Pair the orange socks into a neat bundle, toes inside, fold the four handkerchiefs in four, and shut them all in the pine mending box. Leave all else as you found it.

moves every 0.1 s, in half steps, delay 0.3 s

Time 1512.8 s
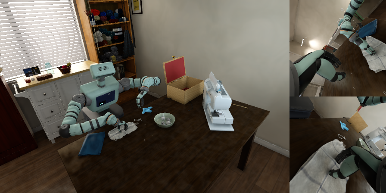C528 R440711503500600500576500565028t512518604i517559605m504558605e357665456 L480664515501595470550525583025t513479604i518442605m504442605e516654611

Rt500505500i500494500m500496500
Rt500505500i500494500m500496500
Rt500505500i500494500m500496501
Rt500505500i500493500m500495501
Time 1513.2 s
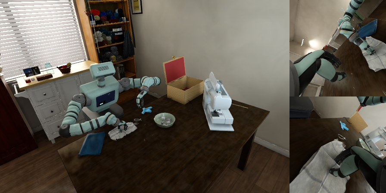C528 R440711503500600500576500565018t512523605i517554606m503553605e357665456 L480664515501595470550525583025t513479604i518442605m504442605e516653611

Rt500506500i500493500m500495500
Rt500507500i500492499m500494500
Rt500503499i500492498m500493499
Ri500493498m500493499
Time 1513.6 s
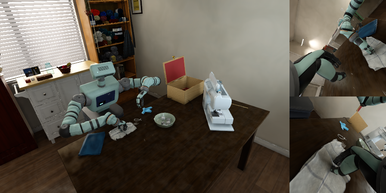C528 R440711503500600500576500565009t512527605i518548606m503549606e357665456 L480664515501595470550525583025t513479604i518442605m504442605e516653611

R498504502t500504499i500496499
R498502502t501514496i499493497m501498498
Rt502522493i498488495m501496497
R498502500t503527489i498485493m501494496
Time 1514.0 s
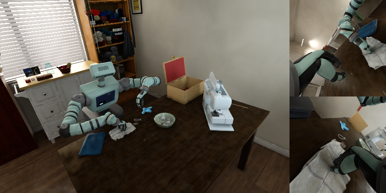C528 R440711503500600500576500565002t512528605i518542606m503543606e357665456 L480664515501595470550525583025t513479604i518442605m504442605e516654610

hold
Rm500493496
hold
hold
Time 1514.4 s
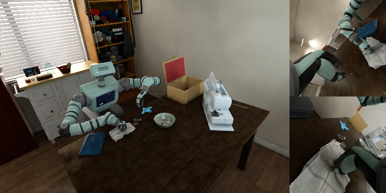C528 R440711503500600500576501565000t512529605i517541605m504542605e357665456 L480664515501595470550525583025t513479604i518442605m504442605e516653610

hold
hold
hold
hold
R498504502
hold
R498502500
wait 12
R498488502
R498476502
R500468502
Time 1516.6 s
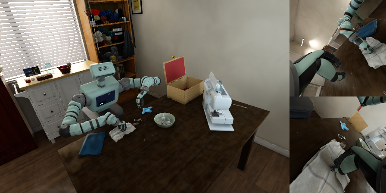C528 R439711503500600500576500565000t512529605i517542605m503543605e357665456 L480664515501595470550525583025t513479604i518442605m504442605e516653611

R498462502
R498458502
R500456500
R500454498
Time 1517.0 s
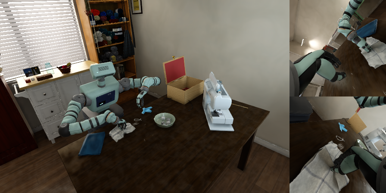C528 R440706503500600500576500565000t512529605i517542605m503543605e357663456 L480664515501595470550525583025t513479604i518442605m504442605e516653611

R500452498
R500452498
R501452496
R503452496500502498500
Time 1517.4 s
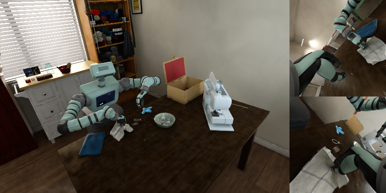C528 R440696502500600500576500565000t512529605i517542605m503543605e357657455 L480664515501595470550525583025t513479604i518442605m504442605e516653611

R505452497
R505454495500502500500
R503456493
R503460494500502500500
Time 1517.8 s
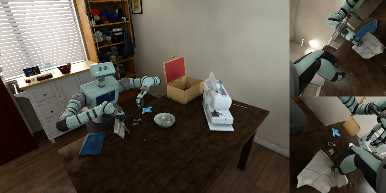C528 R441686501501600500577500564000t512529605i517542605m503543605e358651455 L480664515501595470550525583025t513479604i518442605m504442605e516653611

R505462495500504500500
R505466495
R503470494
R501482496
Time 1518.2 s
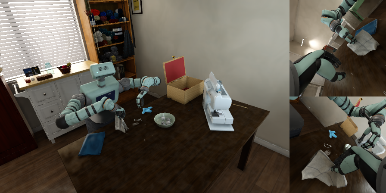C528 R442677500500600500578500563000t512529605i517542605m503543605e359646455 L480664515501595470550525583025t513479604i518442605m504442605e516653611

hold
hold
hold
hold
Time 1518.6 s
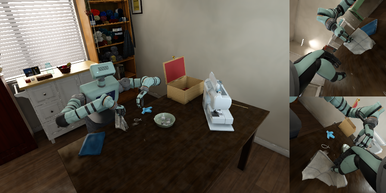C528 R443672499500600500578500562000t512529605i517541605m503543605e360643456 L480664515501595470550525583025t513479604i518442605m504442605e516653611

hold
hold
hold
hold
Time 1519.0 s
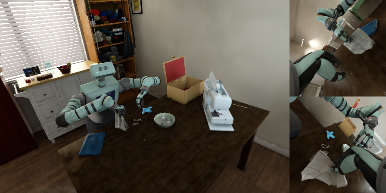C528 R443672499500600500578500562000t512529605i517541605m503543605e360643456 L480664515501595470550525583025t513479604i518442605m504442605e516653611

hold
hold
hold
hold
R498492498500506500500 L501488504496500497500
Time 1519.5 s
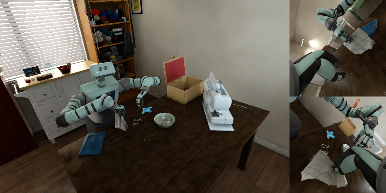C528 R443672499500600500578500562000t512529605i517541605m503543605e360643456 L480664515501595470550525583025t513479604i518442605m504442605e516653611

R500486492500512500500 L504478509493500495500
R500482490500514500500 L506472511493502495500
R502482490500514500500 L508472514493502495500
R502482490500516500500 L508472514493502495500
R502482490500516500500 L508472514493502495500
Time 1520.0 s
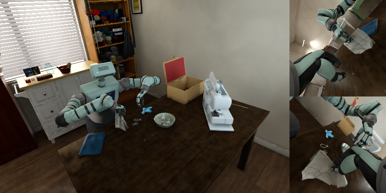C528 R443671498500600500581500559000t512529605i517541605m503543605e359641456 L481662516503594467551527582025t513479604i518442605m504442605e516653612

R502480488500516498500 L509472516491504494500
R503480486500516498500 L509470518491504494500
R502480488498518500500 L509468518491502494500
R502480488498518500500 L509470518491502494500
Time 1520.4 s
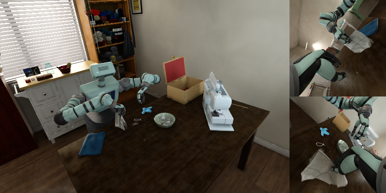C528 R444668495500600500587500549000t512529605i517541605m503543606e358639456 L483656518507592462553529579025t513479604i518442605m504442605e516650616

R503480486500518500500 L510470520491502492500
R501480484500520500500 L510470520491502492500
R501480484500520500500 L512470523492502490500
R503482486500520500500 L512470525492502490500
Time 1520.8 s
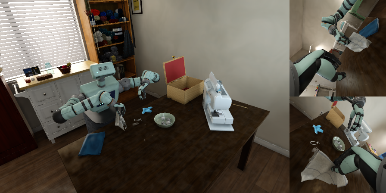C528 R445664492500600500593500537000t511529605i517541605m503543606e357635457 L486649522509589455557532576025t513479604i518442605m504442605e515649621

R503480486500520500500 L511470527490502490500
R503480484498520500500 L513470529490502490500
R503482484498522500500 L512470531492502490500
R501484484500522500500 L512470531492500490500
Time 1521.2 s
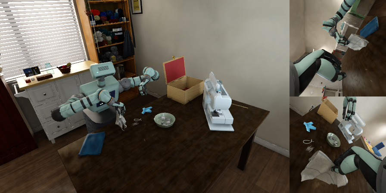C528 R445660488500600500598500522000t511529605i517541605m503543606e356632457 L489643527514585449560533573025t513479604i518442605m504442605e513647627

R501482484500522500500 L512470531490500488500
R503482484500522498500 L512472533490502488500
R503482482500522498500 L512472533492502488500
R501484482500522500500 L510474532492500488500
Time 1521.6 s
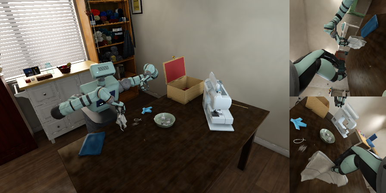C528 R446657485500600500600500506000t511529605i517541605m503543606e355629458 L493637533520579443563534569025t513479604i518442605m504442605e510645635

R501482484498522500500 L508474534492500488500
R503482484498522500500 L508474534494500489500
R503484482500522500500 L508474534494500487500
R501484484500522500500 L505476536492500486500
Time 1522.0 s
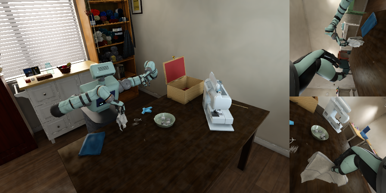C528 R447653481500600500599500489000t511529605i517541605m503544606e355626459 L496631539527573437567533566025t513479604i518442605m504442605e509649639

R501484484498522500500 L505476536492500486500
R501484484500522500500 L506476534492500486500
R501486484500522500500 L504478533492500488500
R501486484498520500500 L502480533494500489500
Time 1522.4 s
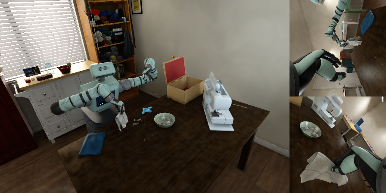C528 R448650477500600500596500472000t510530605i517541605m503544606e356622461 L498625547533566432570531564025t513479604i518442605m504442605e509654640

R501486484498520500500 L500480531494498487500
R501488484500520500500 L500480531494498487500
R501486486500520500500 L500480531496500487500
R501488486500520500500 L499482528496500487500
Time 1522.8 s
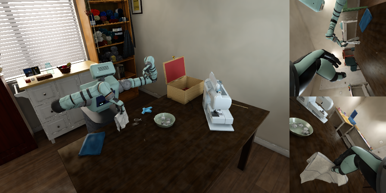C528 R449648473500600500590500457000t510530605i517541605m503544606e358619462 L500621554539558429573528562025t513479604i518442605m504442605e508658641

R501488486500518498500 L499482528496498489500
R501490486498518500500 L499484528496498489500
R501490486498518500500 L497484526496498489500
R500490488500518500500 L497484526496500489500
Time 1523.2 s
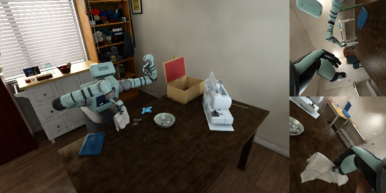C528 R450645469500600500582500443000t510530605i517541605m503544606e360617463 L501617561545551427575523562025t513479604i518442605m504442605e508660641

R498492487500516500500 L497486524496500489500
R498490487498514500500 L497486524496498489500
R500492488498514500500 L495488524498498491500
R500492490500516500500 L496488522498500491500
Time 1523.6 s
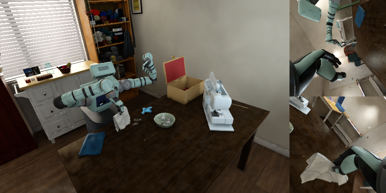C528 R451644466500600500573500432000t509530605i517541605m503544606e361614465 L502614567550544425576519562025t513479604i518442605m504442605e508661642

R500492490500514498500 L496488520498500491500
R498494491500512500500 L495490517498498491500
R497496495 L496492511
hold
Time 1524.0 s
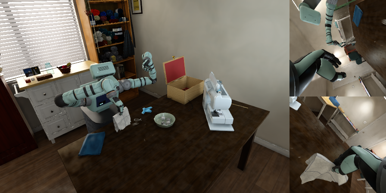C528 R451643463500600500565500424000t509530605i517541605m503544606e363613466 L502611572553539425577515562025t513479604i518442605m504442605e507662642

hold
hold
hold
hold
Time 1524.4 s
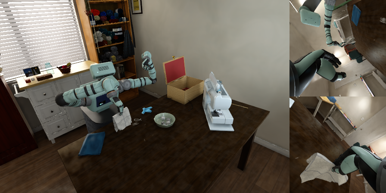C528 R452642462500600500561500421000t509530605i517540605m503544606e364612467 L502610574555536425577513562025t513479604i518442605m504442605e507662643

L494496499
L492496498
hold
hold
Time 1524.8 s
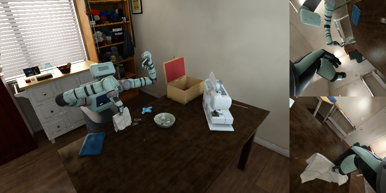C528 R452642462500600500561500421000t509530605i517540605m503544606e364612467 L502610574555536425577513562025t513479604i518442605m504442605e507662643

hold
B500501504
B501505515
B502510530
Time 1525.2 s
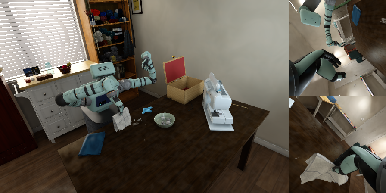C528 R451642462500600500561500421000t509530605i517540605m503544606e364612467 L501610574555536425577513562025t513479604i518442605m504442605e507662643

R503496505 B502515544
B502519556
B502521564
B502522568
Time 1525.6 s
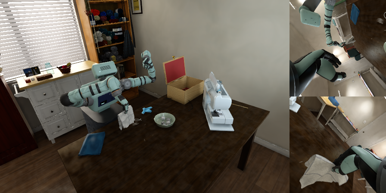C528 R462642468500600500566500425000t509530605i517540605m503544606e372612467 L504610583560536429573512567025t513479604i518442605m504442605e507662650

B503522568
B503521563
B502518554
B502514542
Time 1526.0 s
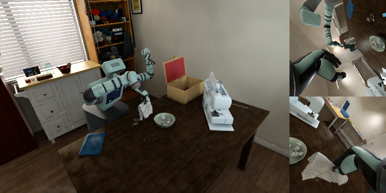C528 R494642495500600500580500440000t509530605i517541605m503544606e404612475 L512610616573536442558513580025t513479604i518442605m504442605e501662680

B501509529
B500505513
B503506503
B509514500
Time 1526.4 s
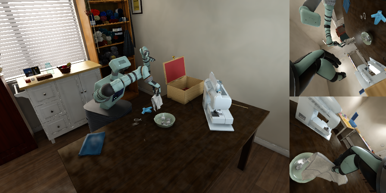C528 R514642519500600500588500452000t510530605i517541605m503544606e430612487 L514610642581536453545513588025t513479604i518442605m504442605e492662705

B515525501
B520535502
B524543502
B528549503
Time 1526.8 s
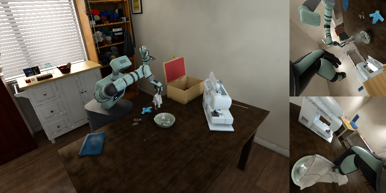C528 R518642523500600500589500454000t510530605i517541605m503544606e437612491 L516609645582536455544512589025t513479604i518442605m504442605e493662711

B530553504
B530554504
B529552503
B528548503
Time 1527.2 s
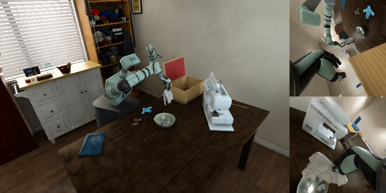C528 R539642539500600500589500454000t510530605i517541605m503544606e455612504 L536610661582536455543513589025t513479604i518442605m504442605e509662724

B524543503
B519535503
B514525502
B508514501
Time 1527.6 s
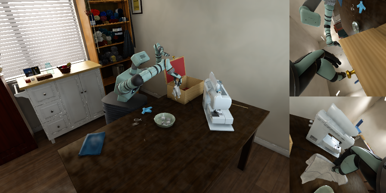C528 R561642556500600500589500455000t510530605i517541605m503544606e477612520 L556610678582536456542513590025t513479604i518442605m504442605e529662740

hold
hold
hold
hold
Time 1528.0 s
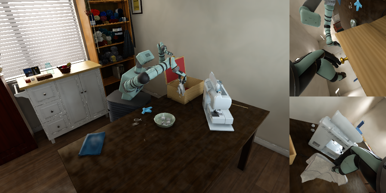C528 R570642563500600500590500456000t510530605i517541605m503544606e488612528 L565611685583536457542513590025t513479604i518442605m504442605e539661749

hold
hold
hold
hold
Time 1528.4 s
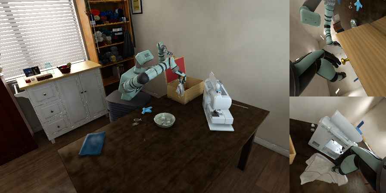C528 R569642562500600500590500456000t510530605i517541605m503544606e488612528 L564610685583536457542513590025t513479604i518442605m504442605e539662749

hold
hold
hold
hold
